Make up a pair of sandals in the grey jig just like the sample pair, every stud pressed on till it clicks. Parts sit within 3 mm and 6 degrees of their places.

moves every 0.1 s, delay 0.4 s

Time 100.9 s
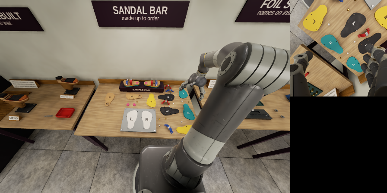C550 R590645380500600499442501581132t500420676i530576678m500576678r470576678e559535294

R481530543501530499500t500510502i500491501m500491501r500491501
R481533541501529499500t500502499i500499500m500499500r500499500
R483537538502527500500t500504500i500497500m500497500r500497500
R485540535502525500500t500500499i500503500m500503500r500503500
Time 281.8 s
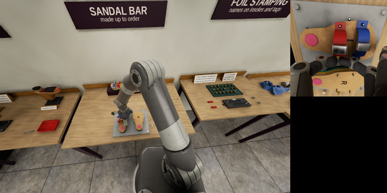C550 R456705349500600500489500599005t500484657i530614666m500512660r470617663e500554316

R552499493500505500500
R553500494500505500500
R553500496499504499500
R552501498499505499500
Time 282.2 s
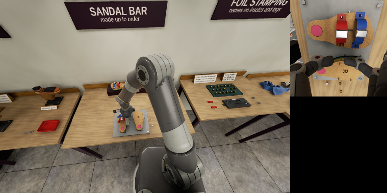C550 R464697348500600501492499600023t500476657i530621660m500523660r470624657e507547311

R552504497500505500500
R551507494500504500500
R546511492500504499500
R537515491500503499500
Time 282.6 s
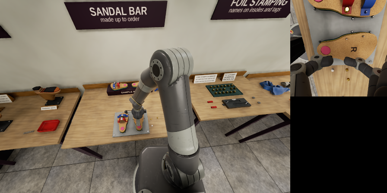C550 R490697346500600500499500600024t500475657i530623658m500523660r470624657e521541308

R522516493
R511513497500501499500
R504507500
R500503500
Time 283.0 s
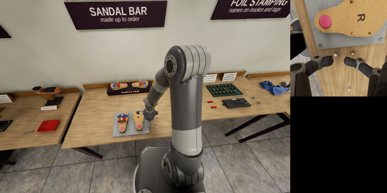C550 R509700343500600501506499600024t500475657i530623658m500523660r470624657e528540309

R499500500500500500500
hold
hold
R500505500
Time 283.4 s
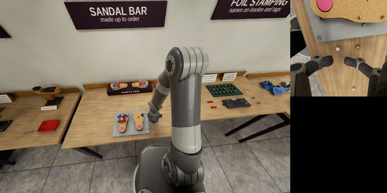C550 R516706341500600500507500600024t500475657i530623658m500523660r470624657e529543313

R500512500
R500517500
R500520500
R500519500
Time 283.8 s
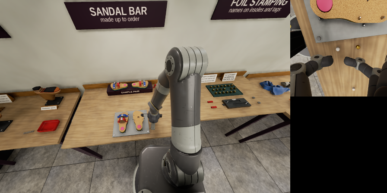C550 R515706341500600500507500600024t500475657i530623658m500523660r470624657e528543313

R500517500
R500514500
R500511500
R500506500
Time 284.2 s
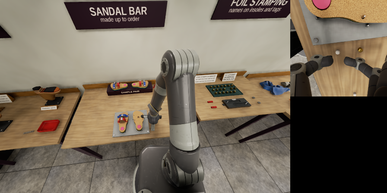C550 R515714341500600500507500600024t500475657i530623658m500523660r470624657e525549320

hold
hold
Rt500504500m500496500
Rt500505500m500495500
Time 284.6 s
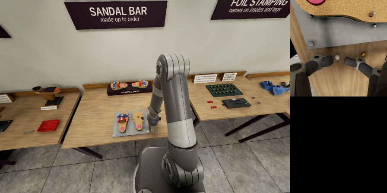C550 R515719342500600500507500600024t500475657i530623658m500523660r470624657e522553324

hold
Rt500504500m500495500
Rm500495500
Rt500503500m500495500
Rt500503500m500495500
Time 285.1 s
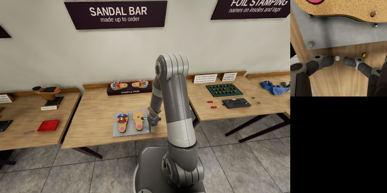C550 R515719342500600500507500600019t500478657i530623658m500520660r470624657e522553324

Rt500504500m500495500
Rt500504500m500495500
Rt500500499i500501499m500499499
Rt500502498i500499501m500496497r500496504
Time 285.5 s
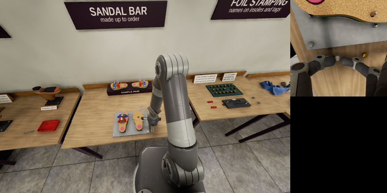C550 R515719342500600500507500600010t500481658i530623658m500515660r470624657e522553324

Ri500496504r500493506
Rt500503498i500494505m500495498r500493506
Ri500494505r500492506
Ri500495504r500492506
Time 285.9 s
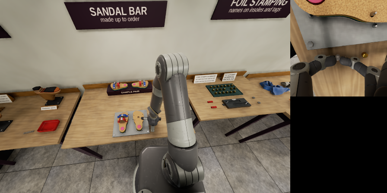C550 R515719342500600500507500600006t500483658i530623659m500512660r470624657e522553324

Ri500496503r500492506
Rr500493505
hold
R500495499i500498501r500497502
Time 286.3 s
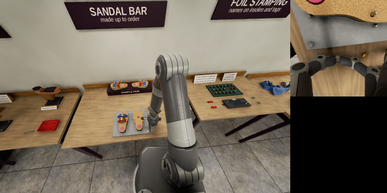C550 R515719342500600500507500600006t500482658i530618663m500512660r470617663e522553324

R500489499
R497480501i500497502r500498501
R492473504i500496503
R481469509499498500500e511482480
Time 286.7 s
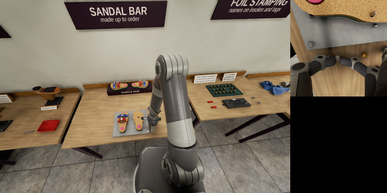C550 R515719342500600501507499600006t500482658i530614666m500512660r470611668e522553324

R469469514499497500500r500498501
R461473515500497500500i500500499
R456478514500496500500
R453483513500496500500i500500499
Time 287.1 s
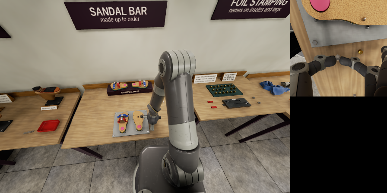C550 R513711342500600501507499600006t500482658i530611668m500512660r470608670e525547317

R453487514499496500500i500497502
R452490515499496501500
R451493517500496501500
R451495517501495500500
